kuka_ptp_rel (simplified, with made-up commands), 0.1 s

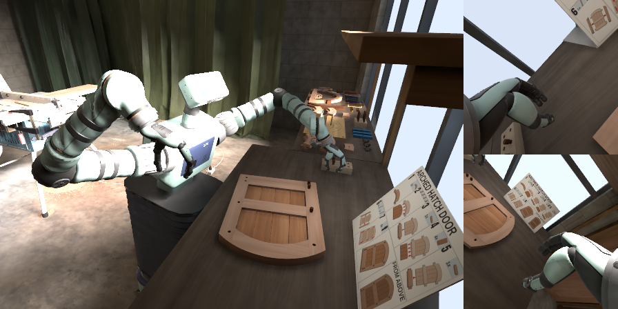R joints 127 115 -61 106 154 -117 51, 401 -385 347, 0 0 -100, 96 29 0, 59, tips 12 3 104, 18 75 105, 3 75 105. L joints 124 84 -109 102 94 -65 82, 620 328 100, -1 -1 -100, -97 -23 1, 26, tips 13 -20 104, 20 -58 105, 6 -59 105. Torso joints 129. Base. Camera 805 -760 641, -49 76 -43, 83 55 1

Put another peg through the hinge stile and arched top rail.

R: GRIP(58.2)
L: PTP_REL {A1 -0.29, A2 0.86, A3 -0.62, A4 -2.39, A5 0.43, A6 -2.92, A7 4.16}
L: GRIP(26.0)
